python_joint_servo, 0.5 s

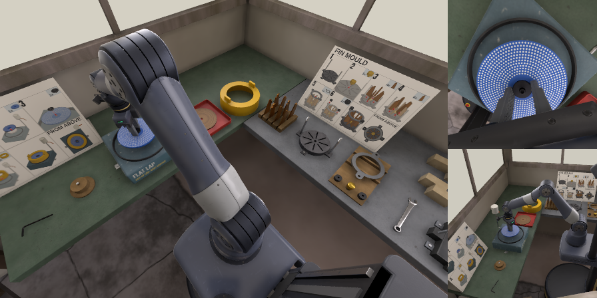R joints -5 46 69 0 65 -49, 593 47 136, 0 0 -100, 81 -59 1, 30. Torso joints 499. Base. Camera -4 107 714, 43 -37 -82, -65 -76 0
arm.servo_j([-0.089, 0.803, 1.201, -0.005, 1.132, -0.853])
arm.gripper.move(0.030)
torso.move(0.499)
base.move(0.000, 0.000, 0.000)

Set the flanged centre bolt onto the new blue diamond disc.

arm.servo_j([-0.088, 0.804, 1.201, -0.001, 1.131, 0.325])
arm.gripper.move(0.000)
